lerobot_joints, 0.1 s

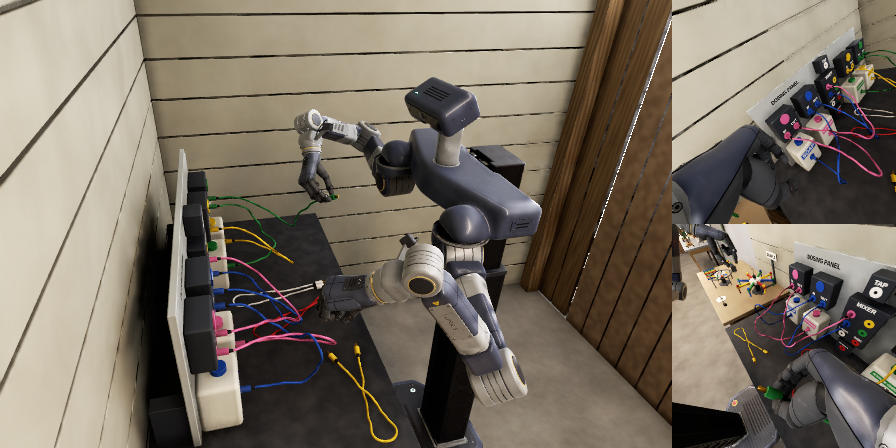R joints 85 97 -62 109 139 -91 15, 293 -206 362, -54 33 -78, 75 60 -27, 8, tips 15 33 124, 24 57 126, 7 56 125, -10 43 56, -22 42 51. L joints 79 76 -35 100 101 -98 -4, 405 344 386, 12 -25 -96, -88 43 -22, 12, tips 15 -28 124, 16 -66 125, 6 -44 75, -10 -40 66, -21 -39 59. Torso joints 601. Base. Camera 590 1035 1014, -22 -83 -51, -97 24 2
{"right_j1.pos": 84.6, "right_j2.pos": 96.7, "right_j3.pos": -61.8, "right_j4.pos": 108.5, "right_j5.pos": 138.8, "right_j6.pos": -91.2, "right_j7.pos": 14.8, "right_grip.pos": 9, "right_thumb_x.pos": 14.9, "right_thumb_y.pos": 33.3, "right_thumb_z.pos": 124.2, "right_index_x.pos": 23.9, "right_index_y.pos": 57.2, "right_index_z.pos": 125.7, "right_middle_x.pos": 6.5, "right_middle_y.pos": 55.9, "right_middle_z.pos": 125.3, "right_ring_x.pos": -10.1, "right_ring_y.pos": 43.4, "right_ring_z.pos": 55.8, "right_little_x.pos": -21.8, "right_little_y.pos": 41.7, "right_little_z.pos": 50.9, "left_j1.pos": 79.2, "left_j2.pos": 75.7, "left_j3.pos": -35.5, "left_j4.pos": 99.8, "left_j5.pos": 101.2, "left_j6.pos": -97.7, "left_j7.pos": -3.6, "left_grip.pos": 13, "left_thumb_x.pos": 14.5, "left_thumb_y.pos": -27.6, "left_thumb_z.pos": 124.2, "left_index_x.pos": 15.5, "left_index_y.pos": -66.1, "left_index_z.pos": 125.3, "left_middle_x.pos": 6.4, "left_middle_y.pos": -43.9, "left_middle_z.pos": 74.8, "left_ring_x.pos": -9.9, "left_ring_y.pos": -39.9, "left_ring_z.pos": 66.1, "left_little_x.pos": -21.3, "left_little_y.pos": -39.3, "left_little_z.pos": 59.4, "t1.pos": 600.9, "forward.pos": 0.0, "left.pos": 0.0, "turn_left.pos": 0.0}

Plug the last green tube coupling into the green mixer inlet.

{"right_j1.pos": 84.5, "right_j2.pos": 96.8, "right_j3.pos": -61.8, "right_j4.pos": 108.6, "right_j5.pos": 138.9, "right_j6.pos": -91.0, "right_j7.pos": 15.0, "right_grip.pos": 0, "right_thumb_x.pos": 17.0, "right_thumb_y.pos": 55.2, "right_thumb_z.pos": 116.2, "right_index_x.pos": 21.5, "right_index_y.pos": 45.3, "right_index_z.pos": 121.3, "right_middle_x.pos": 5.6, "right_middle_y.pos": 46.0, "right_middle_z.pos": 120.3, "right_ring_x.pos": -10.2, "right_ring_y.pos": 43.7, "right_ring_z.pos": 55.6, "right_little_x.pos": -21.5, "right_little_y.pos": 41.6, "right_little_z.pos": 50.9, "left_j1.pos": 79.3, "left_j2.pos": 75.6, "left_j3.pos": -35.5, "left_j4.pos": 99.7, "left_j5.pos": 101.2, "left_j6.pos": -97.8, "left_j7.pos": -3.8, "left_grip.pos": 13, "left_thumb_x.pos": 14.7, "left_thumb_y.pos": -28.0, "left_thumb_z.pos": 124.2, "left_index_x.pos": 15.4, "left_index_y.pos": -66.1, "left_index_z.pos": 125.3, "left_middle_x.pos": 6.3, "left_middle_y.pos": -43.9, "left_middle_z.pos": 74.7, "left_ring_x.pos": -10.0, "left_ring_y.pos": -39.9, "left_ring_z.pos": 65.5, "left_little_x.pos": -20.7, "left_little_y.pos": -39.3, "left_little_z.pos": 58.6, "t1.pos": 601.0, "forward.pos": 0.3, "left.pos": -0.8, "turn_left.pos": 0.0}
